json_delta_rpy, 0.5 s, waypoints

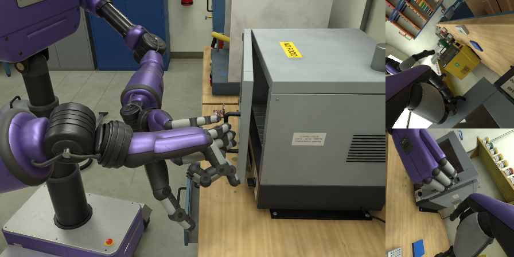R 881 -558 240, 57 -7 -82, 53 79 30, 81, tips 26 9 218, 26 154 220, 10 77 130, -17 71 116, -37 69 104. L 880 -335 257, 97 15 19, -16 99 1, 0, tips 26 -69 216, 36 -91 218, 7 -94 219, -22 -98 213, -48 -93 191. Camera 988 -1104 772, -22 82 -53, 97 25 -1

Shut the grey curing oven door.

{"right": {"position": {"x": -0.3, "y": 1.0, "z": 1.2}, "rotation": {"roll": 0.1, "pitch": 0.0, "yaw": 0.1}, "thumb": {"thumb_x": -0.1, "thumb_y": 0.2, "thumb_z": 0.0}, "middle": {"middle_x": 0.5, "middle_y": -0.3, "middle_z": -0.5}, "ring": {"ring_x": -0.1, "ring_y": 0.1, "ring_z": -0.4}, "little": {"little_x": 0.5, "little_y": -0.1, "little_z": 0.1}}, "left": {"position": {"x": 46.9, "y": 6.3, "z": 0.1}, "rotation": {"roll": -0.3, "pitch": 0.7, "yaw": 4.9}, "thumb": {"thumb_x": 2.6, "thumb_y": -21.9, "thumb_z": -8.2}, "index": {"index_x": -0.8, "index_y": 9.8, "index_z": -3.7}, "middle": {"middle_x": 0.5, "middle_y": 6.8, "middle_z": -3.0}, "ring": {"ring_x": 0.4, "ring_y": 4.5, "ring_z": -1.6}, "little": {"little_x": 0.1, "little_y": -0.4, "little_z": 0.0}}}
